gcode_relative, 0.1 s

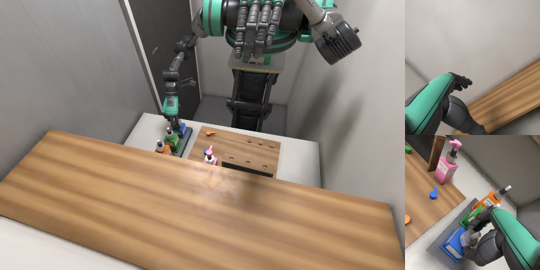R 390 -318 118, 0 0 -100, 98 18 0, 29, tips 14 25 124, 24 69 125, 6 69 125, -9 40 59, -21 40 53. L 582 2 625, 50 0 -87, -87 0 -50, 96, tips 15 12 123, 21 -106 124, 4 -106 125, -13 -107 122, -28 -104 102. Base. Camera 980 46 855, -57 -23 -78, -28 96 -8

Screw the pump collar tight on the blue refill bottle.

T1 G91 G1 X0.3 Y0.3 Z0.7 A0.2 B0.1 C-11.4 S14.1
